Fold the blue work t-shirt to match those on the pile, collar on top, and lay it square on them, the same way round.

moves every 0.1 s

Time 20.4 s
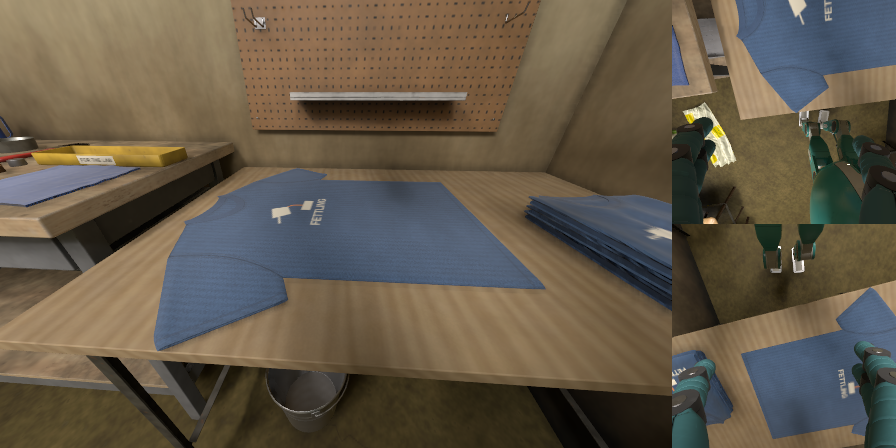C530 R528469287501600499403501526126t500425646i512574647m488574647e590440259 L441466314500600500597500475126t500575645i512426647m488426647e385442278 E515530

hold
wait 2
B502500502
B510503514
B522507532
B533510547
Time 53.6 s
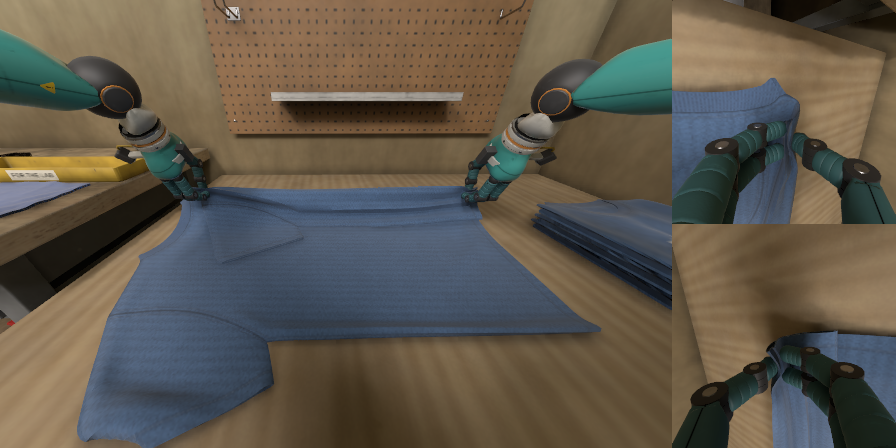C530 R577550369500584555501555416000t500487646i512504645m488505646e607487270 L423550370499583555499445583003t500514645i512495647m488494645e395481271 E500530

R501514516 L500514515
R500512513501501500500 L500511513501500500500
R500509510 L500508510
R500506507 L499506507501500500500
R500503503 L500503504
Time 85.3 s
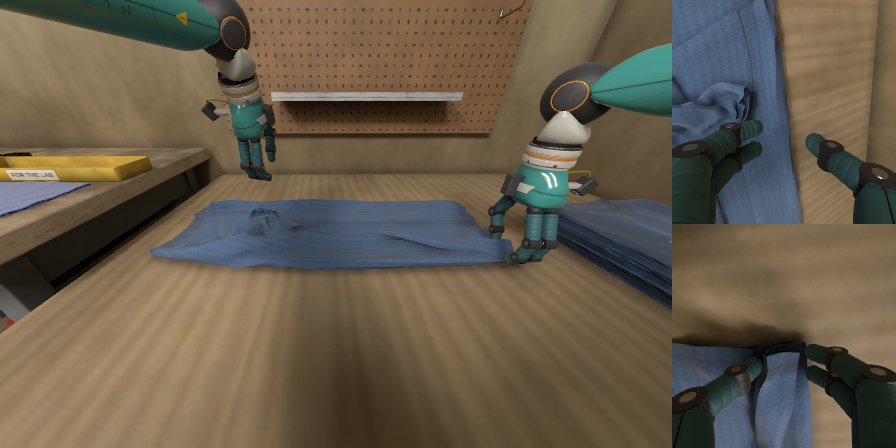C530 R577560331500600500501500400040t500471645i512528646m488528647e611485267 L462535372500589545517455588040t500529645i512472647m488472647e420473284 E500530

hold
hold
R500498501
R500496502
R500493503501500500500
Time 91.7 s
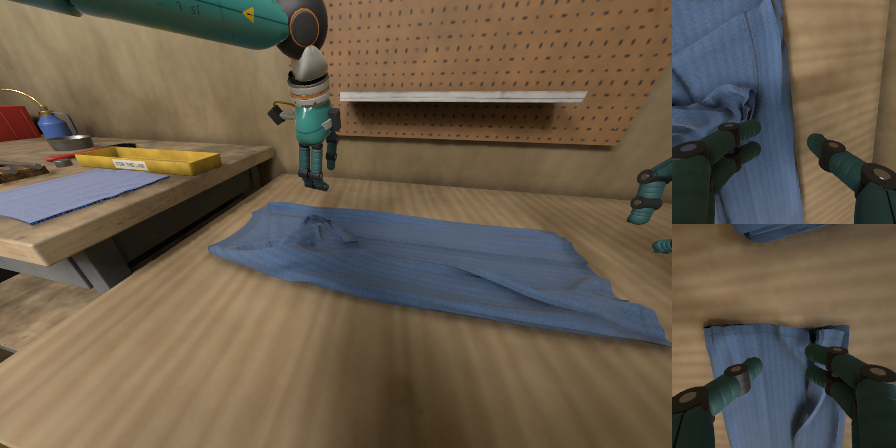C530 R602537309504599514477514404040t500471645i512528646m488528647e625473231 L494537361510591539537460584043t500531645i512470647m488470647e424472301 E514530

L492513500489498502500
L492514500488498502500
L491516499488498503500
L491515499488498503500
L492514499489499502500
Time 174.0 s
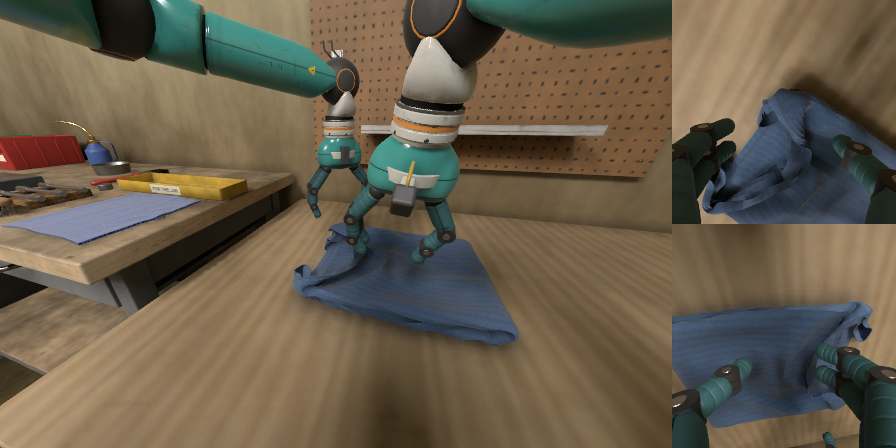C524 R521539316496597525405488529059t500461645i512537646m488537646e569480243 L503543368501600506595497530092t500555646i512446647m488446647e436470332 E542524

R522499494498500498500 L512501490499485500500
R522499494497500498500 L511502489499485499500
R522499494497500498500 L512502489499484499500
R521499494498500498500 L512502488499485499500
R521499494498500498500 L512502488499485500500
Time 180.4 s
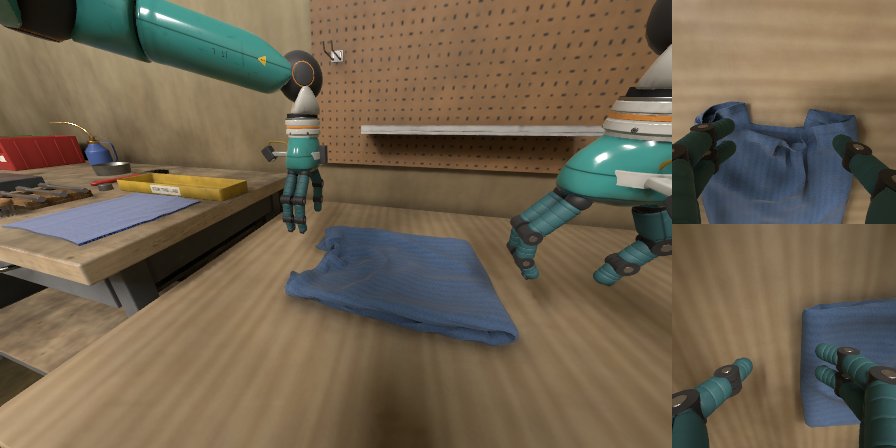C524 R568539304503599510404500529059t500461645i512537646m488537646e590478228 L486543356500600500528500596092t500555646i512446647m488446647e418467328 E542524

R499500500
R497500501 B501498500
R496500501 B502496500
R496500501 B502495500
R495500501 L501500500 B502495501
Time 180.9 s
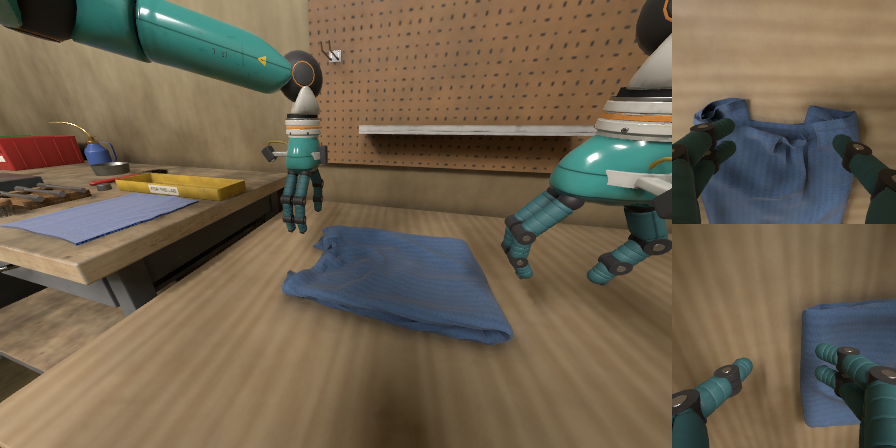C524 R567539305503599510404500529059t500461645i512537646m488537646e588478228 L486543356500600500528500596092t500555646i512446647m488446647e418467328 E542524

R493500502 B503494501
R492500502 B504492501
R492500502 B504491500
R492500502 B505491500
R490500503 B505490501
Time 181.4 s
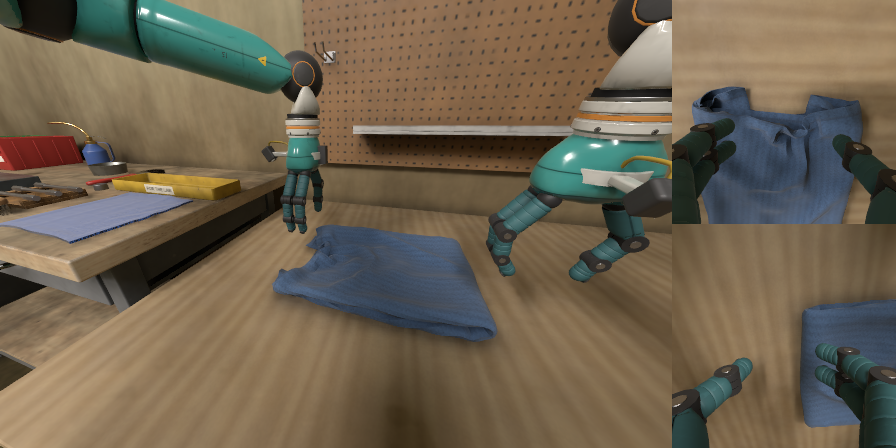C524 R562539306503599510404500529059t500461645i512537646m488537646e586478230 L486543356500600500528500596092t500555646i512446647m488446647e418467328 E542524

R488500504 B505489501
R488501503 B506488501
R488500502500501500500 B506487501
R487500503 B506487501
R486500504 B507486501
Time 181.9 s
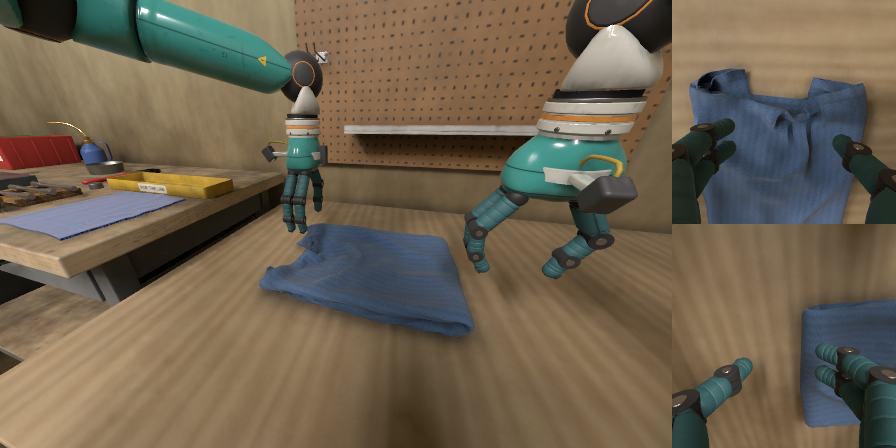C524 R555539308504599510405500530059t500461645i512537646m488537646e583478234 L486543356500600500528500596092t500555646i512446647m488446647e418467328 E542524

R485500504 B507486501
R486500504 B507486501
R485500504 B507485501
R484500504 B507485501
R484500504 B507485501
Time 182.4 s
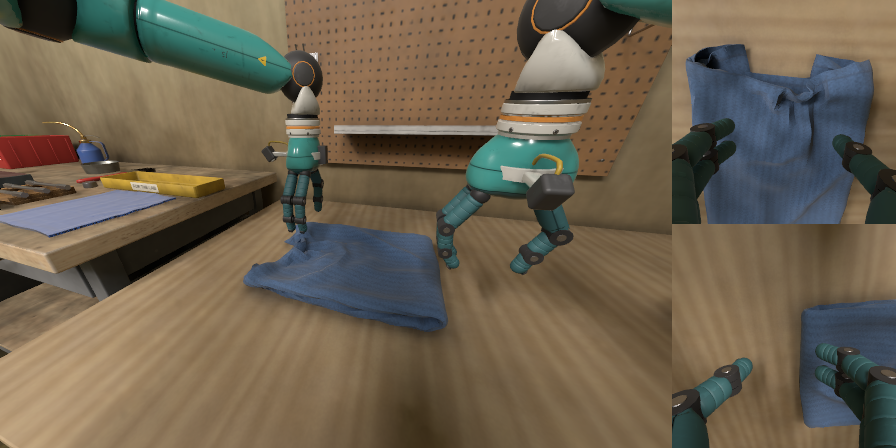C524 R547539310503599510405500530059t500461645i512537646m488537646e578478237 L486543356500600500528500596092t500555646i512446647m488446647e418467328 E542524

R485500504 B507485501
R484500505 B508484501
R485500504500501501500 B508484501
R485500504 B507485501
R485500504 B507486501
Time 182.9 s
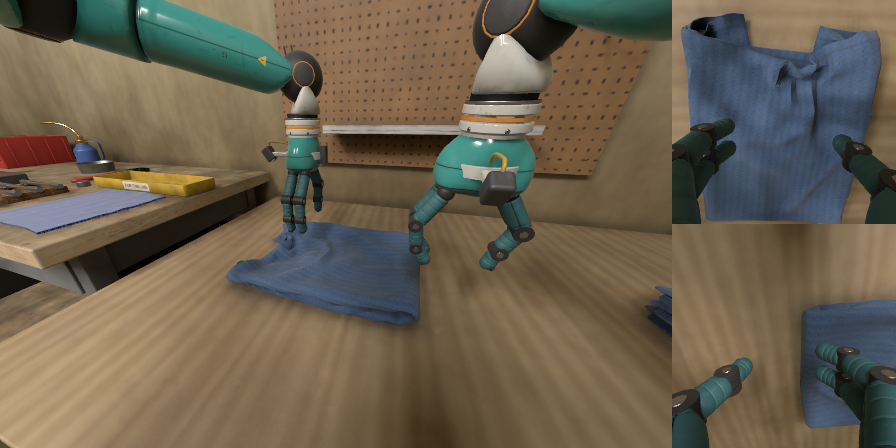C524 R539539312503599510405500531059t500461645i512537646m488537646e572479241 L486543356500600500528500596092t500555646i512446647m488446647e418467328 E542524

R484500504 B507486501
R486500504e490496507 B507486501
R488500504 B506486501
R488500504 B506487501
R487500503 B506488501
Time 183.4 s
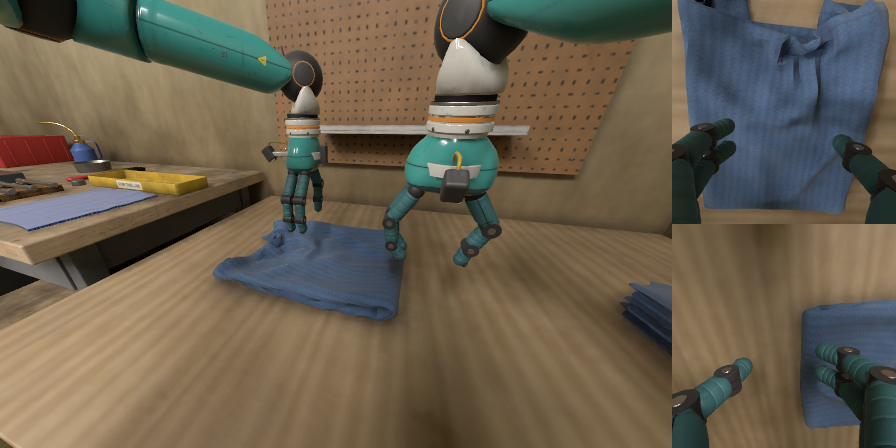C524 R531539314503599510405500531059t500461645i512537646m488537646e567478244 L486543356500600500528500596092t500555646i512446647m488446647e418467328 E542524

R487500503 B506489501
R489500503 B505489500
R490500503 B505490500
R491500502 B504491501
R492500502 B504492501
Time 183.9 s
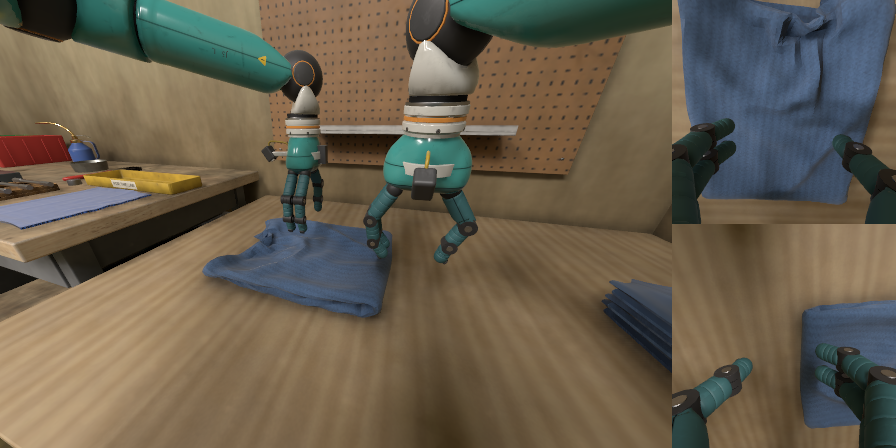C524 R526539316503599510405500531059t500461645i512537646m488537646e563478246 L486543356500600500528500596092t500555646i512446647m488446647e418466328 E542524

R492500502 B503493501
R494500502 B503494500
R496500502 B502495500
R496500501 B502496500
R497500501 B501497500
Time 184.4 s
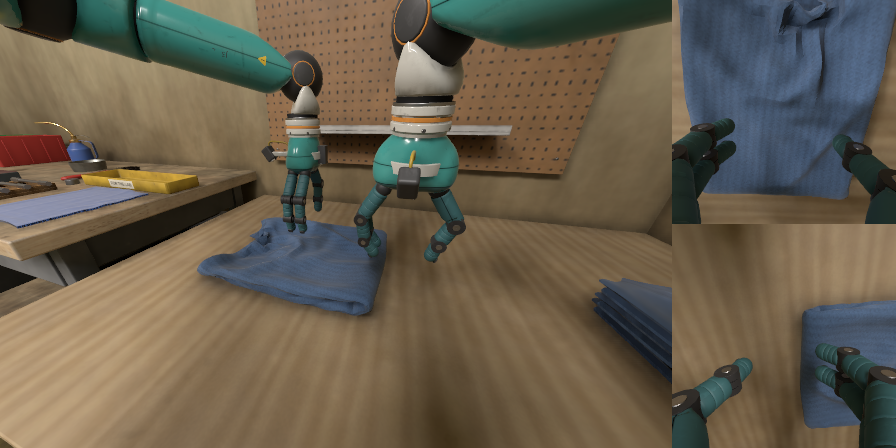C524 R523539316503599510405500531059t500461645i512537646m488537646e560478247 L486543356500600500528500596092t500555646i512446647m488446647e418467328 E542524

R498500501
hold
hold
hold
hold
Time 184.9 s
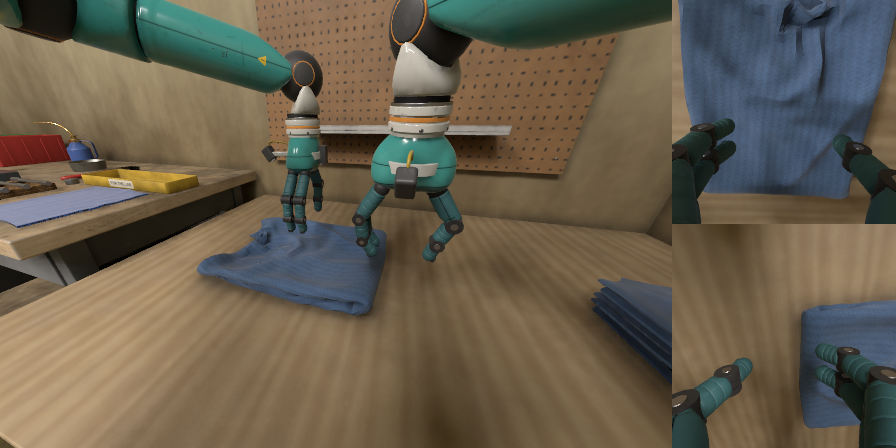C524 R523539317503599510405500531059t500461645i512537646m488537646e560478247 L486543356501600500528500596092t500555646i512446647m488446647e419467328 E542524

R500500500500503500500t500502500i500498500m500498500 L501500501500501500500t500498500i500502500m500502500
R500500500500506501500t500505500i500495500m500495500 L502500501500503500500t500489500i500510500m500510500
R499501500500509502500t500505500 L504500502500505501500t500488500i500512500m500512500
R499501501499512502500t500501500i500499500m500499500 L506500503501507501500i500512500m500512500
R499501501499515502500t500509498i500493499m500494499 L507500504501508501500t500495500i500512500m500512500
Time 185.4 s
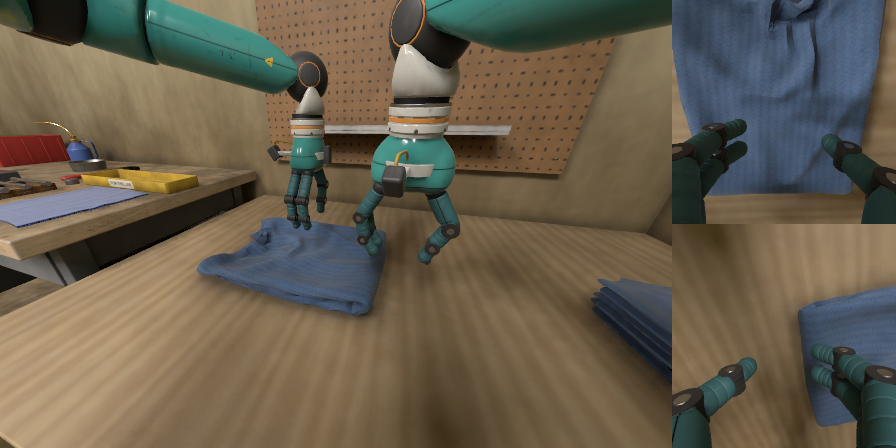C524 R522540317502600509411498545051t500466645i512534646m488533646e559478247 L488543357500600500536500593068t500544646i512459647m488459647e420467329 E542524

R499501501500517503500t500502500i500498500m500498500 L507499504501509501500t500496500i500512500m500512500
R499502500500518503500t500509498i500493499m500493499 L508500503500509501500t500495500i500505500m500505500
R499502500499518503500t500498501i500501501m500500501 L508500503500509501500t500490500i500505500m500505500
R498502501499517503500 L508500504501509501500t500492499i500507499m500506499
R499501501499517502500 L508500504501509501500t500498500i500502500m500502500
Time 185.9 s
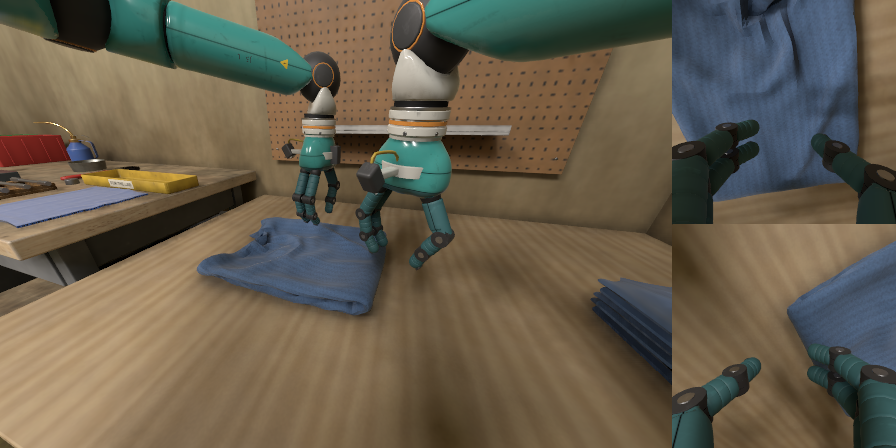C524 R522541317499600507431494572044t500469645i512531647m488530647e558480248 L492543359498600502552500586047t500534645i512470646m488470646e425469330 E542524

R499501500499518502500i500501500 L508500503501509501500t500495499i500504499m500504499
R499501500500518503500m500501500 L508500503501509501500t500498500i500498500m500499500
R499502501500518503500 L508500504501509501500
R499502501499518503500 L509500503500510501500m500498501
R499502500499518503500e500499500 L508500503500510501500
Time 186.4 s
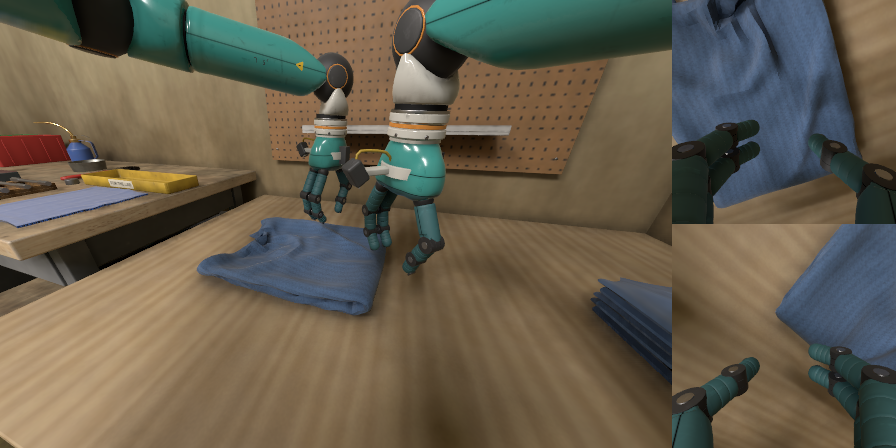C524 R521541317497600506459493591046t500468646i512531647m488531647e558482248 L497543361496600503566500575046t500532645i512469646m488469646e430470331 E542524

R499501500500518503500 L508500503501509501500
R499501501500517502500 L508500502501509501500
R499502501499517503500 L508500502501509501500
R499502501499518503500 L509500503501509501500
R498502500499518503500 L509500503500509501500
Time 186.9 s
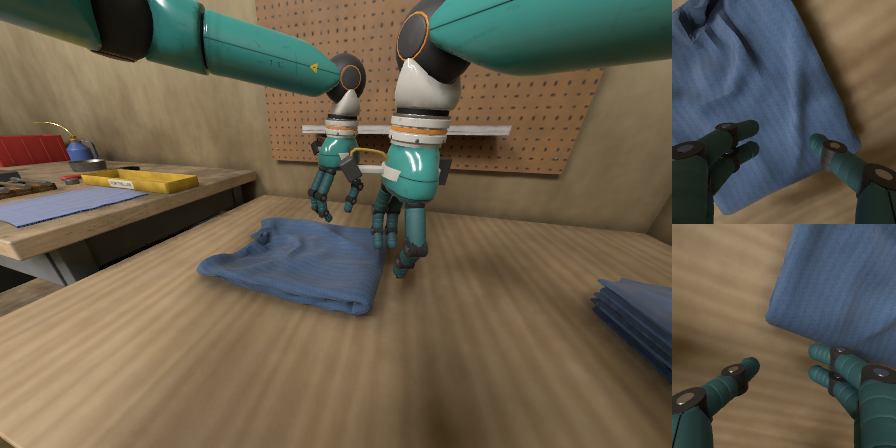C524 R520542318495600507492493599046t500468646i512531647m488531647e558483247 L501543363495600505578501563046t500532645i512469646m488469647e435471331 E542524

R498501500500517503500 L509500502500509501500
R498501500500517503500 L508500501501509501500
R499502501499518503500 L508500501501509502500
R499502501499518502500 L509500502501509502500
R499502501499518502500 L509500502500509501500
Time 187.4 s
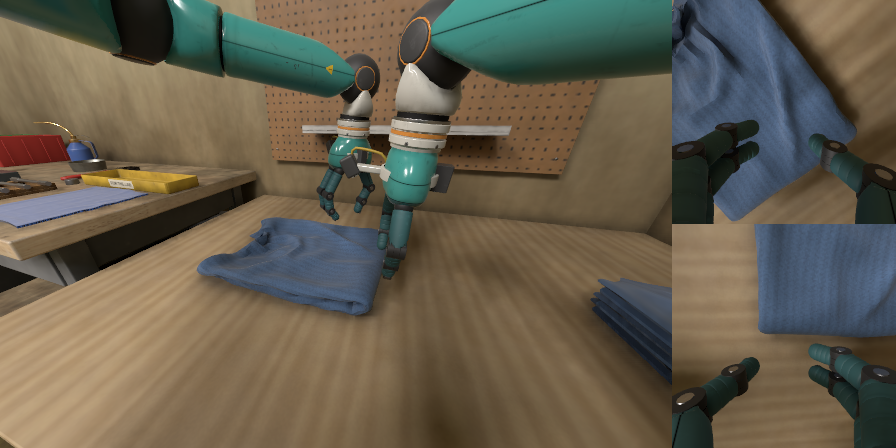C524 R520543318492599508526494596046t500468646i512531647m488531647e558485247 L506543364493599507588503548046t500532645i512469646m488469647e441471332 E542524

R498502500499517503500 L508500501500509501500
R498502500498517503500 L508500501500509502500
R499501500498518502500 L509500501500509502500
R499502501497518502500 L510501501500509502500
R499502501497517503500 L509501501500509502500
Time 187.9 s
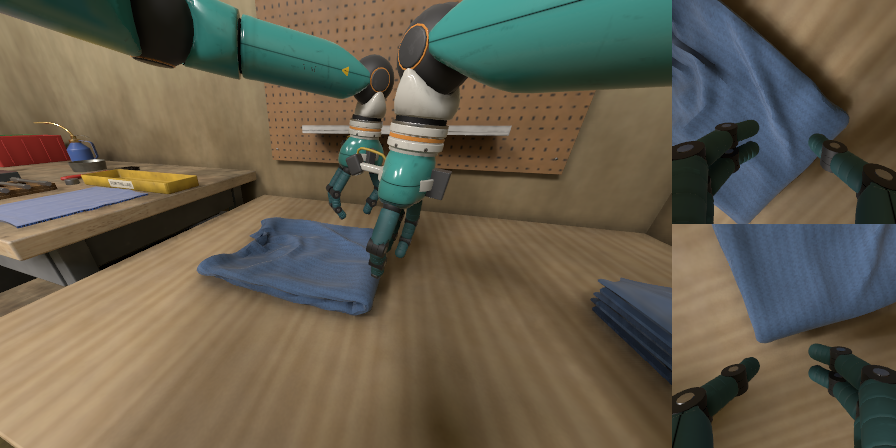C524 R519544318490599506556500583046t500468646i512531647m488531647e557486247 L511543364491599508594506533046t500532645i512469646m488469647e447472332 E542524

R498502501497517503500e499499501 L509501501500509502500
R498502500498518502500 L509501501500509502500
R499502500498518502500 L509502501500509502500
R499501501497517503500 L509501501500509502500
R499502501497517503500 L509502500499509502500
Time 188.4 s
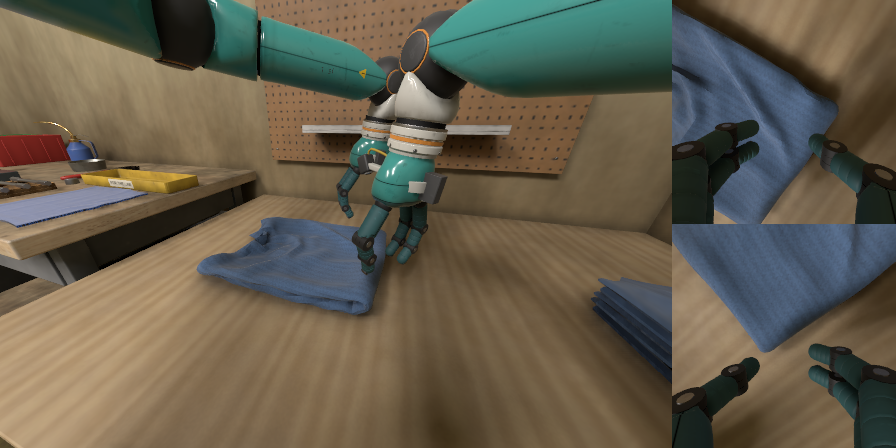C524 R518545319487599505580507560046t500468646i512531647m488531647e556487247 L515544365489599509598510516046t500532645i512469646m488469647e453473331 E542524

R498502501498518502500 L510502500499509502500
R498502500498518502500 L510502501500509502500
R499502500497517503500 L509502501500508502500
R499502501497517503500 L509503500500508502500
R498502501497517503500 L510503500500509502500
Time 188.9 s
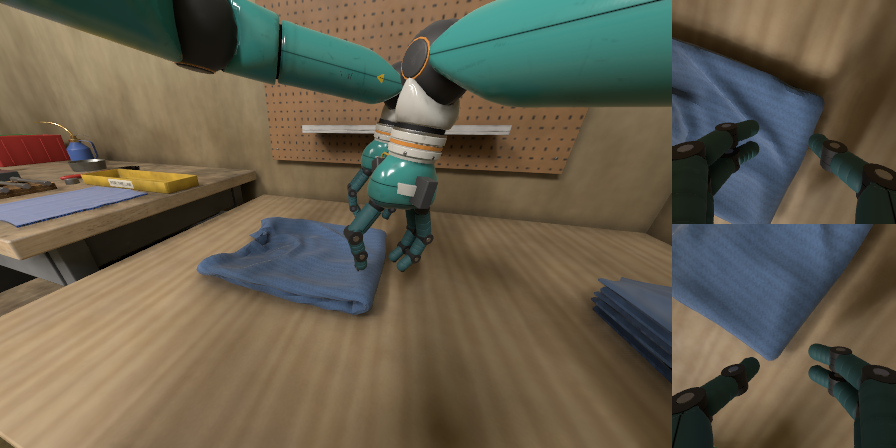C524 R517546319485599505594513530046t500468646i512531647m488531647e555488247 L520545365486598511599514500046t500532645i512469646m488469647e460474330 E542524

R499502500498518502500 L510503500500509502500
R499502500498518502500 L510502500500509502500
R499502501497517502500 L510502499500509502500
R498502501497517503500 L509503499500509502500
R498502501497518503500 L509504499500509502500
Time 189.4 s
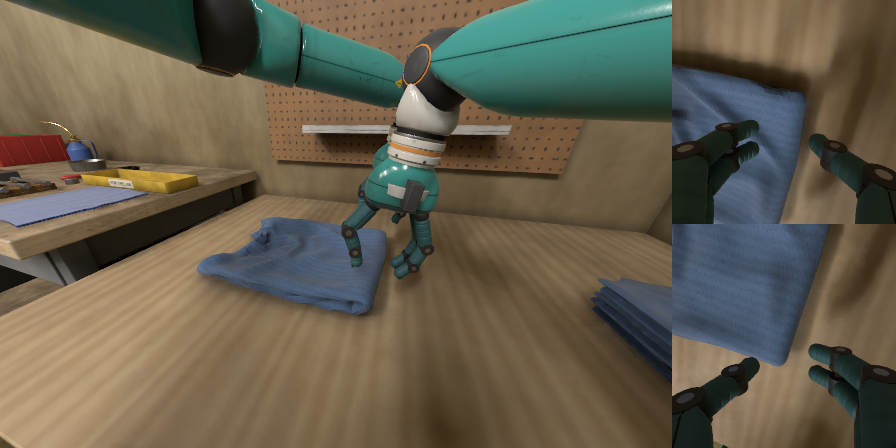C524 R516547319482598505598518497046t500468646i512531647m488531647e554490247 L526547365484598513597518483046t500532645i512469646m488469647e467475328 E542524

R499502500498517502500e501500499 L510503500500509502500
R499502500498515502500 L510502499500508502500
R499502500498514502500 L508502499500507502500
R498503500498511502500 L505503500499505501500
R499501501499507501500 L504501500500503501500
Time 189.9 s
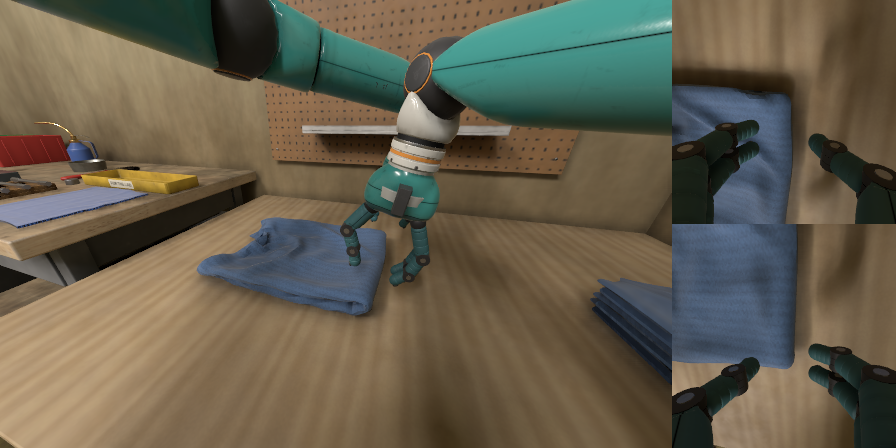C524 R515548319480598506594521471046t500468646i512531647m488531647e554492246 L530548365483598514593520471046t500532645i512469646m488469647e473477326 E542524

L502500500
L501501500500501500500
L500500500
R499500500500500500500
hold
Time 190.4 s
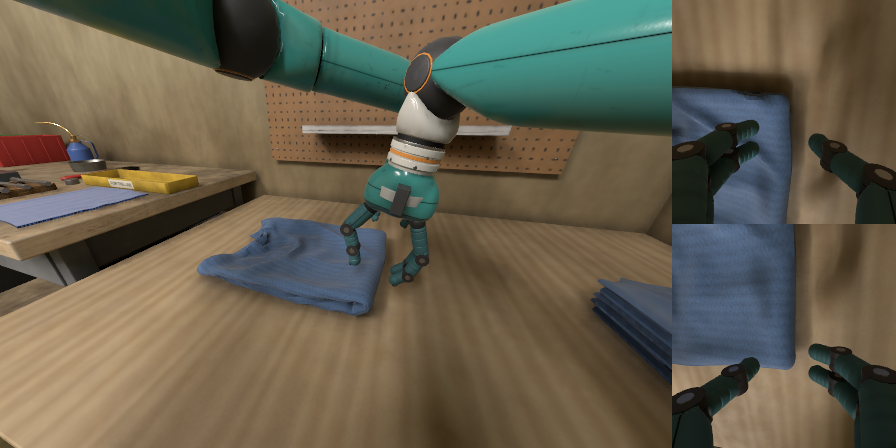C524 R515548319480598506593521470046t500468646i512531647m488531647e554492246 L530548365483597515593521469046t500532645i512469646m488469647e473477326 E542524

E498501
E482506
E455514
E431521
E425522
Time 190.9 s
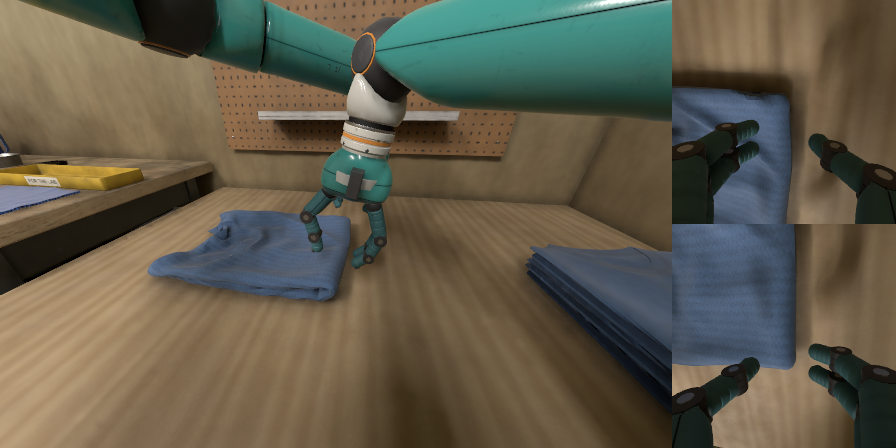C527 R497547321480598503597521488046t500468646i512531647m488531647e550490256 L503547368480597511597521488046t500532645i512469646m488469647e455475319 E531527

E442517
hold
hold
hold
hold
hold
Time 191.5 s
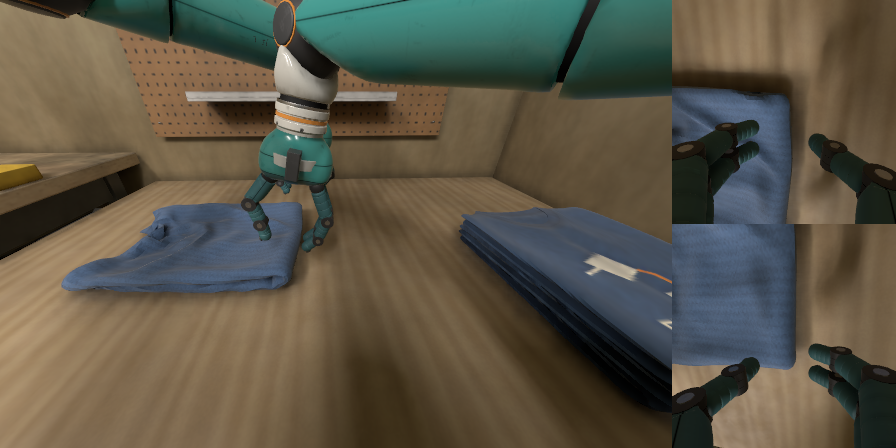C530 R482546319479598499598521504046t500468646i512531647m488531647e544489264 L481546367479597508598521503046t500532645i512469646m488469647e441474311 E522530

hold
R500501500t500502500i500498500m500498500 L499502500t500499500i500501500m500502499
R499503500t500504499i500497499m500497499 L497504500t500497500i500502500m500503499
R497506500t500513497i500490498m500490498 L495506500t500486497i500511498m500511498
R496508499t500504499i500496499m500496499 L495507501499500499500t500497500i500502500m500502500
R496510499500500499500t500498501i500501501m500501501 L494510501t500487496i500511498m500511498
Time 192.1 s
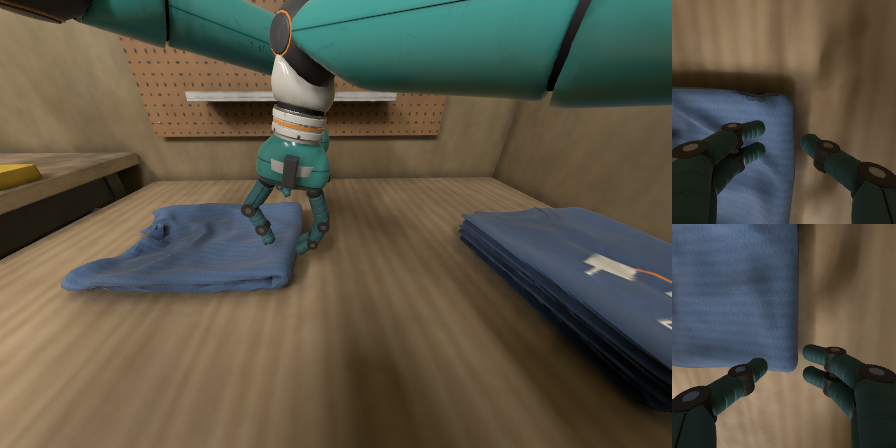C530 R481548319479598499598521504031t500477644i512525645m488525646e543490264 L479548367479598507598520503031t500524644i512475645m488475645e440475311 E522530

R497511500m500503501 L494511500t500505501i500497501m500497501
R497511501 L494511500500499499500t500506502
R497511500500500499500 L496512501
R497511500t500499500 L497513500499500499500
R498512500 L498513500
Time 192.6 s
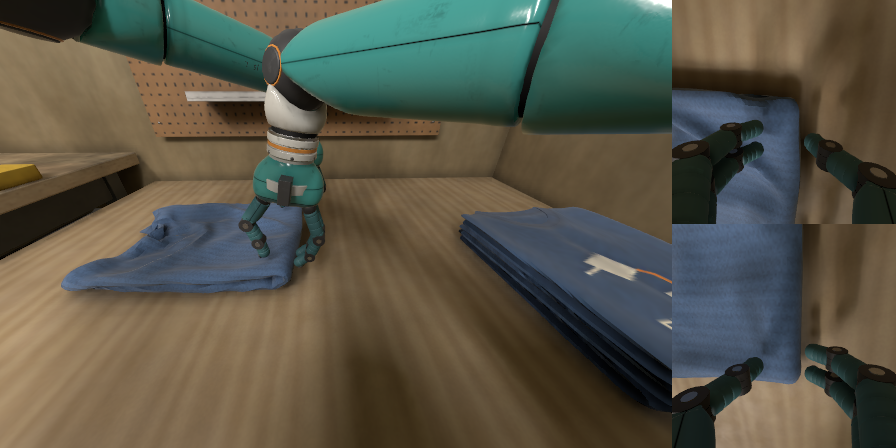C530 R480554319481598499598519504039t500472645i512528647m488527647e539492263 L477555367481598506598519503038t500528646i512473646m488473646e438479310 E522530

R499512500 L498512500499500499500
R499511500500500499500 L499512500
R499510500 L499511500
R499509500 L499510500500500499500
R500507500 L500508500
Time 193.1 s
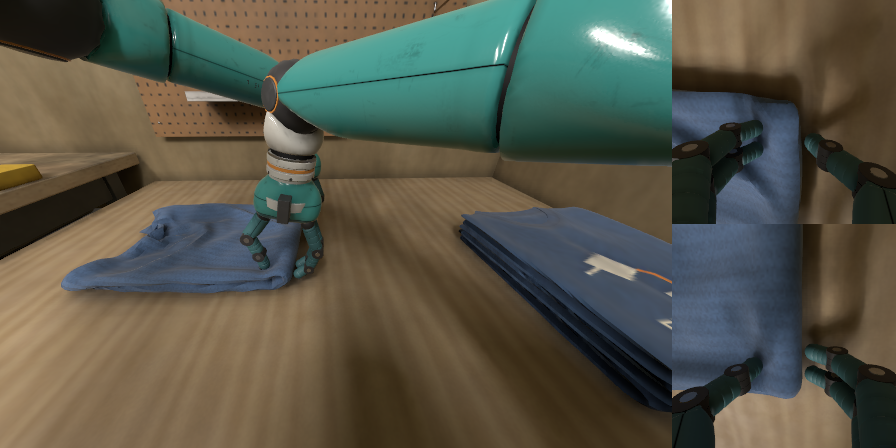C530 R479560319482598499598518504039t500471645i512528647m488527647e536494262 L476561367482598505598518503039t500529646i512472646m488473646e439482310 E522530

R500505500 L500506500
L500503500499500500500
R500501500500500499500
hold
hold
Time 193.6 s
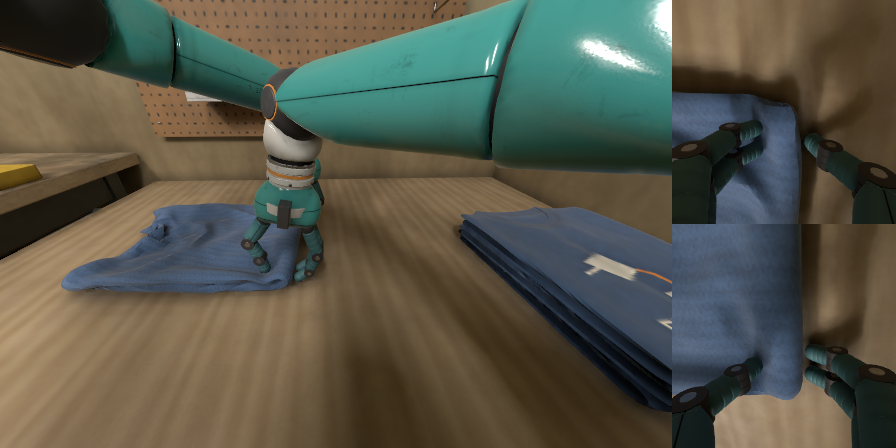C530 R479561319483598499598517504039t500471645i512528647m488527647e535494261 L476562367482598504598517503039t500529646i512472646m488473646e440483309 E522530

Rt500504500i500495500m500496500 Lt500495500i500504501m500504501
Rt500505500m500495500 Li500504500m500504500
Rt500505500i500494500m500495500 Lt500494500i500505500m500505500
Rt500505500i500494500m500495500 Lt500494500i500506500m500506500
Rt500505500i500494500m500495500 Lt500494500
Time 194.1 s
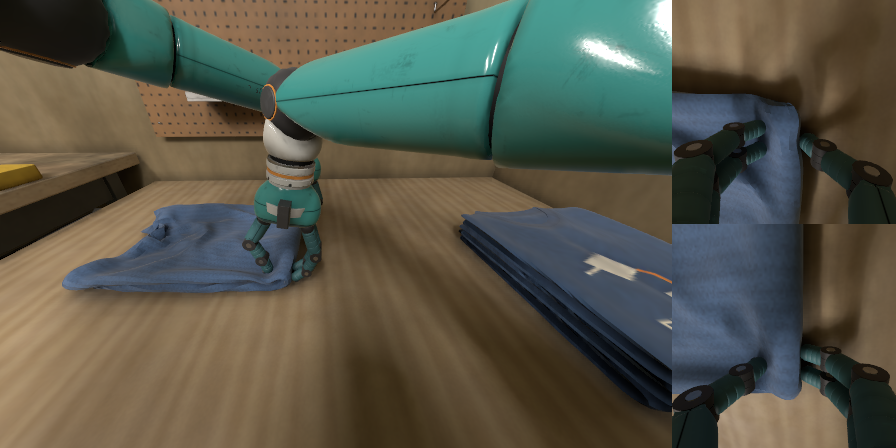C530 R479561319483598499598517504029t500476646i512521647m488522647e535494261 L476562367482598504598518503029t500522646i512476647m488477647e440483310 E522530

Rt500505500i500494500m500495500 Lt500494500i500506500m500506500
Rt500505500i500494500m500495500 Lt500494500i500506500m500506500
Rt500506500i500494500m500495500 Lt500494499i500507499m500507499
Rt500506500i500494500m500495500 Lt500494499i500507499m500507499
Rt500506500i500494500m500495500 Lt500494499i500507499m500507499
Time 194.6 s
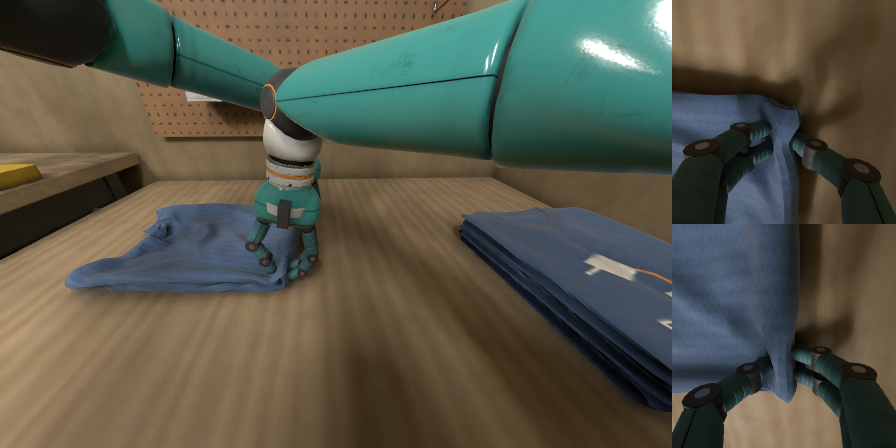C530 R479561319483598499598517504015t500482646i512514647m488515647e535494261 L476562367482598504598518503015t500514646i512481647m488483647e440483310 E522530

Rt500507499i500493499m500495500 Lt500495500i500507500
Rt500508499i500493499m500494500 Lt500495500m500506500
Rt500503499i500493499m500494499 Lt500494500i500508499m500506500
Ri500492499m500493499 Lt500498499i500503498m500507499
Ri500492499m500492499 Lm500506499
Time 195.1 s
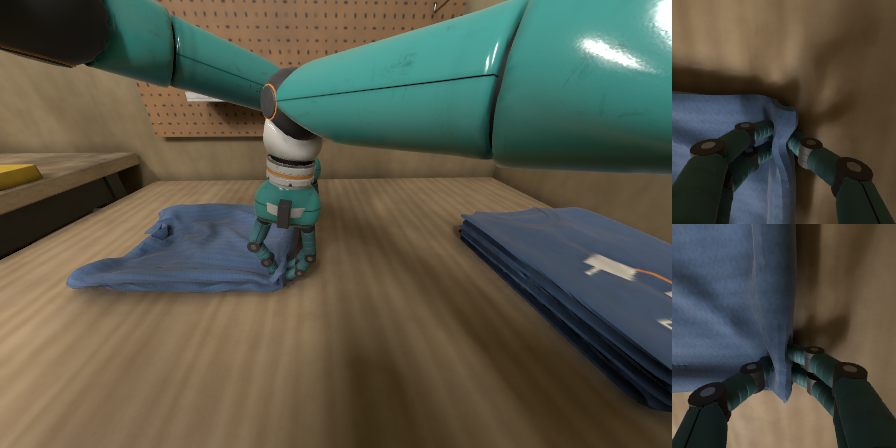C530 R479561319483598499598517504009t500483647i512509648m488511648e535494262 L476562367482598504598518503010t500512647i512483648m488486648e440483310 E522530

Ri500491498 Lt500484493i500514495m500513495
Rm500492499 Lt500472485i500524490m500522489
Ri500496498m500491499 Lt500465477i500530486m500529484
Rt500517493i500487493m500488494
Rt500529485i500477487m500479487
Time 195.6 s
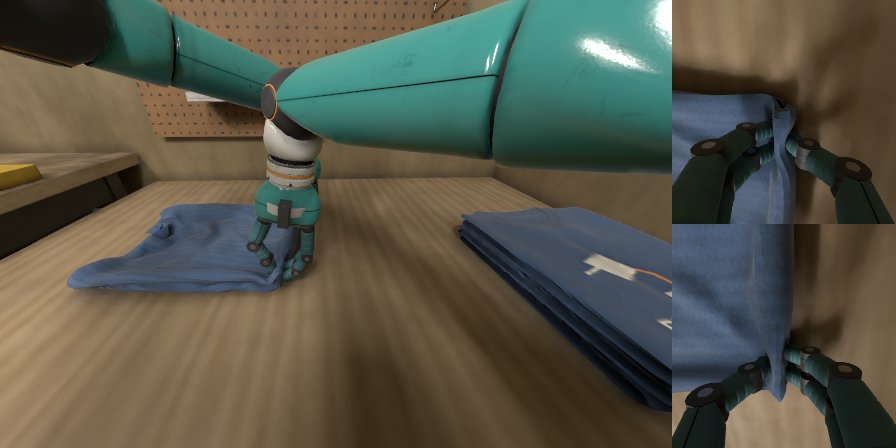C530 R479561319483598499598517504006t500483647i512506648m488506648e535494262 L476562367482598504598518503004t500508645i512486647m488489647e440483310 E522530

Rt500537477i500470482m500472482
Rt500536478
Rm500473484
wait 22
R499497500 L500499501
R499493500501500501500 L500495501501500499500
R500489500 L499490500
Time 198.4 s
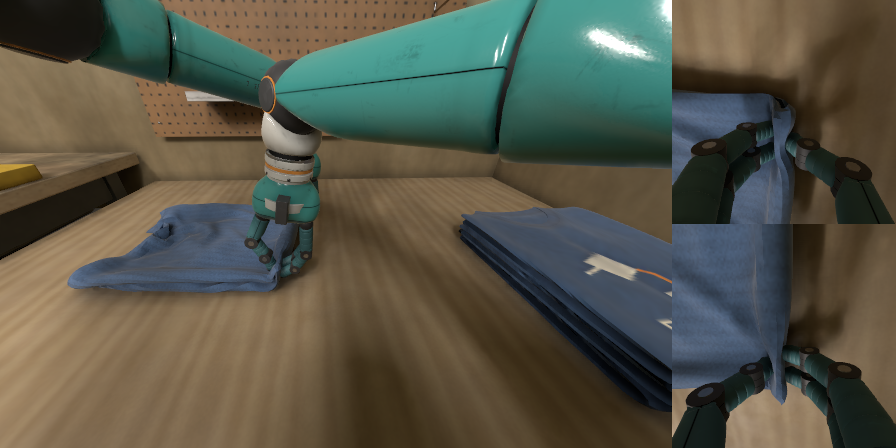C530 R479559319482598500598518504004t500484646i512505647m488506647e536494262 L476560367483598505598517503003t500508645i512486647m488489647e439482310 E522530

R501486500501501501500 L499486500501500499500
R499481500501500501500 L500481500
R499479499501500501500e511491504 L499478500501500498500
R499478499501500502500e511491504 L499478500
R499479499501500502500e510492503 L498479500500500499500
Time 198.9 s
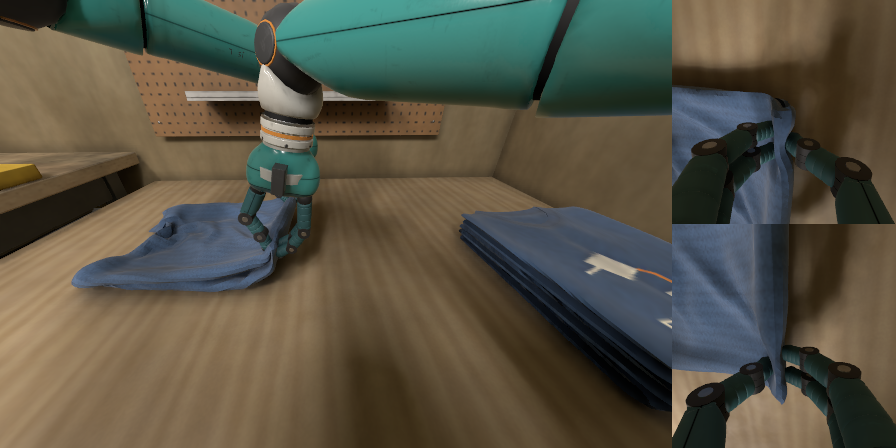C530 R479548319480598502598520504004t500484646i512505647m488506647e542491264 L475549367485599506599514503003t500508645i512486647m488489647e433476310 E522530

R499478500501500502500 L499477500501500498500
R499478500501501502500 L498478500
R498478499502501502500 L498479500501500499500
R498479499 L499479499501500498500
R499479500501500501500 L498478499501500498500
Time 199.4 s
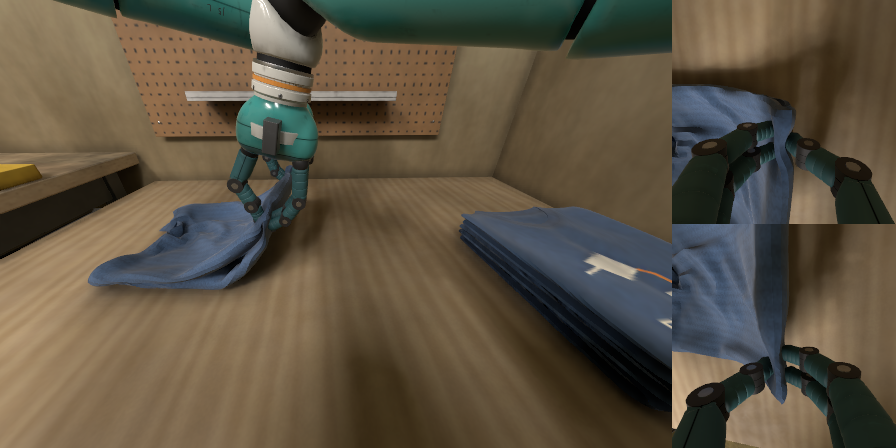C530 R478536319477597505597523503003t500484646i512505647m488506647e545487265 L475537367489599509599511504003t500508645i512486647m488489647e428470310 E522530

R498478500502500502500 L497478500501500498500
R498479499 L497479500501500498500
R498479499501501501500 L497479499501500499500
R497478499502501502500 L497479499501500499500
R497478500 L497478500501500498500
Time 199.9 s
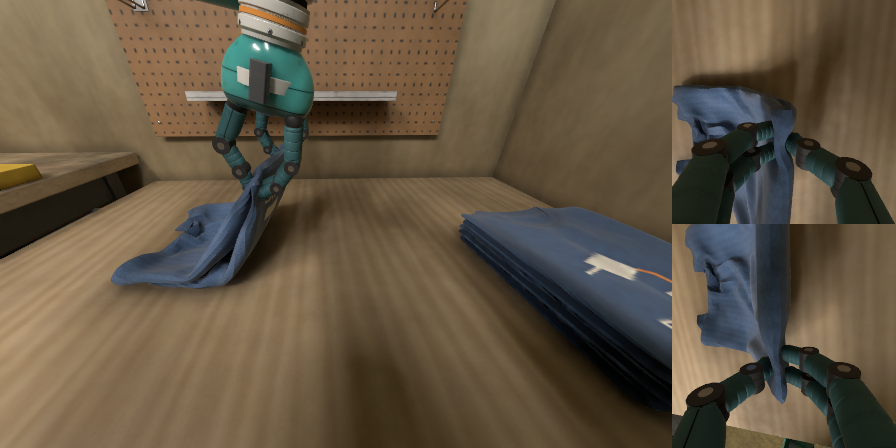C530 R476524319474596509597526503003t500484646i512504647m488506647e547482266 L473525367492599511600508504003t500508645i512487647m488489647e424464310 E522530

R498479500501500502500 L498478500501500498500
R498479499502500502500 L497478499501500498500
R498478499 L497479499501500499500
R498478499502500501500 L498478500502500499500
R498479500502501502500e503487501 L498478500502500498500
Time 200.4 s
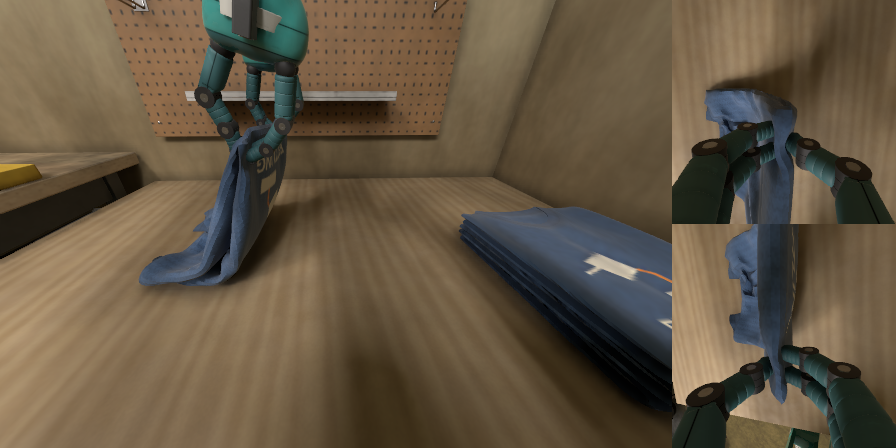C530 R475513318472595512596528504003t500484646i512504647m488506647e548477267 L472513367495599514600505504003t500508645i512487647m488489647e420459308 E522530

R499478500e503487501 L498479499501500498500
R499478499501500502500e502488501 L498478499501500498500
R499479499502500502500 L498479500501500498500
R499478500 L499477500502500498500
R499478500502501501500 L499478499502500498500
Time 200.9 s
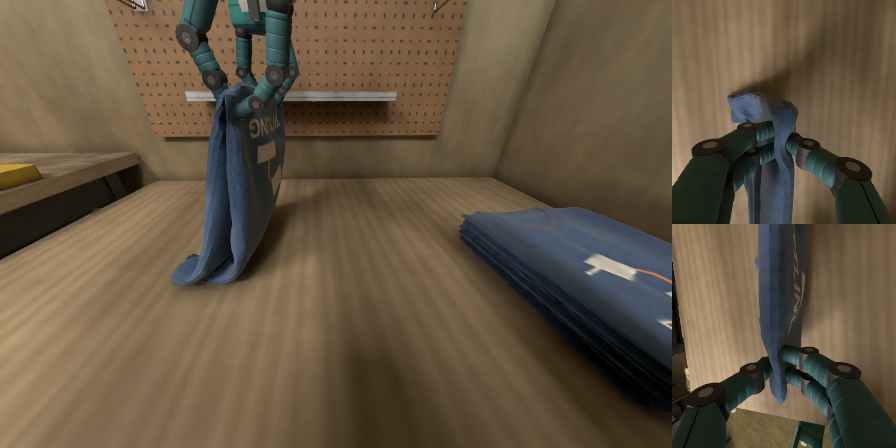C530 R475501319469594515595531504003t500484646i512504647m488505647e549471267 L471501366499599516600501504003t500508645i512487647m488489647e417454307 E522530

R499478499502501502500 L498479500502500498500
R499478499502501502500 L498479500502500498500
R499478499502500502500 L499478500502500498500
R499478499502500501500 L499478499502500497500
R499478500502501501500 L499478499
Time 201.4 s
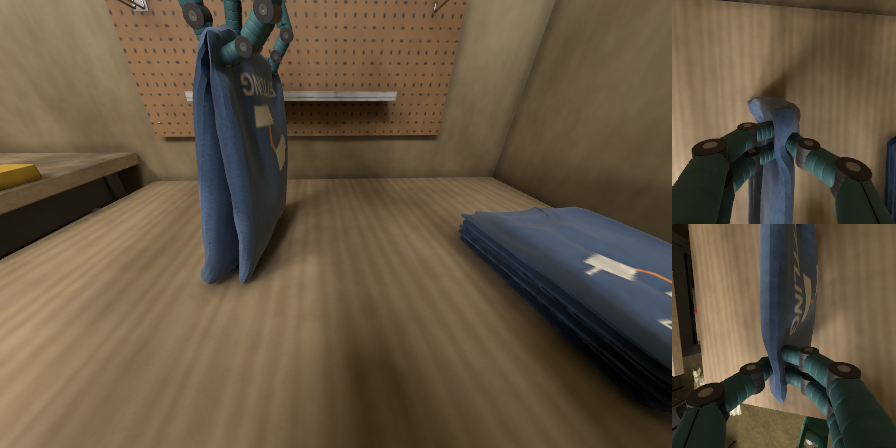C530 R474489318467592519594533504003t500484646i512504647m488505647e549465267 L471490366503598520600496504003t500508645i512487647m488489647e415449305 E522530

R499477500502501502500 L498478500501500498500
R500478500 L499479500502500498500
R500478499502500502500 L499478500502500498500
R499478499502501502500 L499478499502500498500
R499478499502501502500 L499479500502500497500
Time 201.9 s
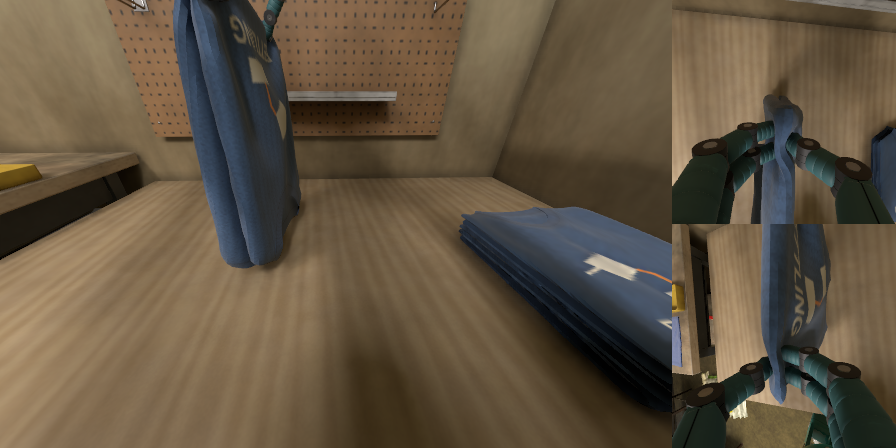C530 R474477318464590523593536503003t500484646i512504647m488505647e549459267 L470478366507597523600492504003t500508645i512487647m488489647e415445304 E522530

R500480500 L499480500
R500483500502500501500 L499483500501499498500
R500487500 L500487500
R500491500 L500491500501500499500
R500495500
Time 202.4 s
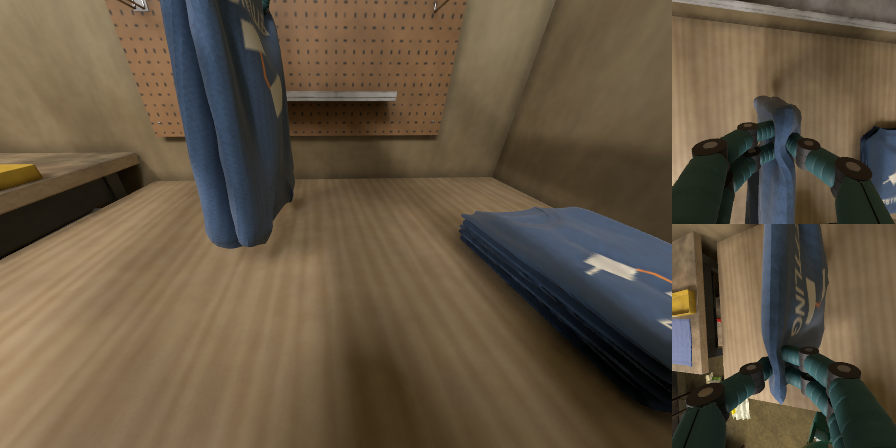C530 R474470318463590525593537504003t500484646i512504647m488505647e548454266 L470470366510596524599489504003t500508645i512487647m488489647e415442303 E522530

hold
L500500500
hold
hold
hold
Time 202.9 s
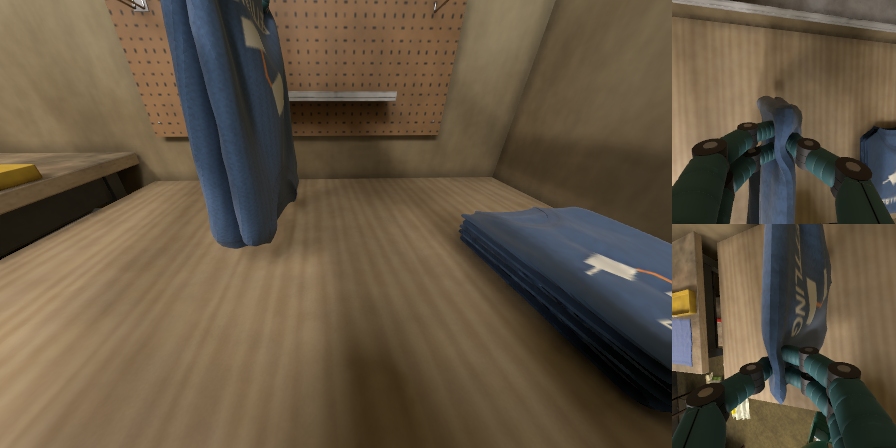C530 R474469318463590525593537504003t500484646i512504647m488505647e548454266 L470470366510596525599489504003t500508645i512487647m488489647e415441303 E522530

hold
hold
hold
hold
hold
hold
